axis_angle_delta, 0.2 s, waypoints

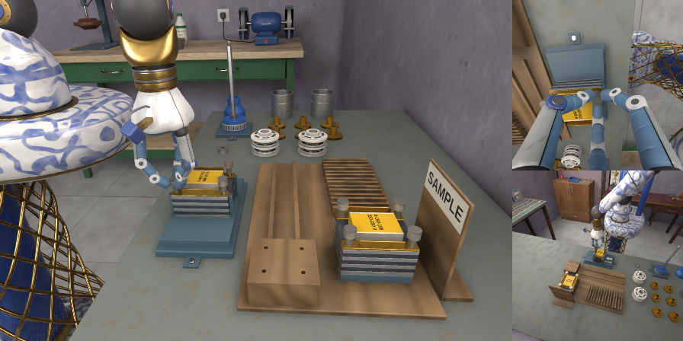R 358 -115 94, 0 1 -100, -82 57 0, 12, tips 0 -14 147, 12 6 147, -13 8 147. Base. Camera 541 -579 355, -9 88 -47, 100 8 -3

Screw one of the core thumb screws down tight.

position: 0.0 0.0 0.0; rotation: -0.01 0.01 -1.00 25.2; gripper: 0.0; thumb: 0.0 0.3 -0.1; index: -0.3 0.0 -0.1; middle: 0.2 -0.3 -0.2
base: 0.0 0.0 0.0
